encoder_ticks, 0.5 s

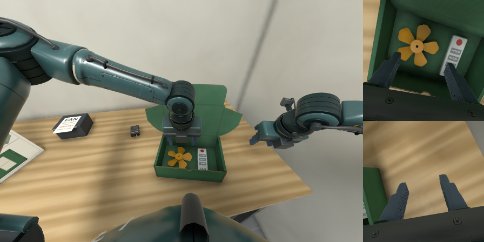R joints 124 66 -125 131 -103 69 -113, 417 -262 133, 38 -1 -92, -2 -100 0, 50. L joints 114 18 -110 113 94 -71 95, 401 23 132, 21 0 -98, 5 -100 1, 70. Torso joints 316. Base. Head 4 40. Camera 114 6 473, 76 5 -65, 7 -100 0
3459,2799,624,3537,875,2832,765,50,3345,2254,800,3334,3121,1237,3129,70,316,0,0,2048,2093,2505

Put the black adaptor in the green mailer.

3461,2799,626,3537,877,2834,764,50,3386,2549,732,3456,3133,1214,3016,70,315,0,0,2048,2093,2505
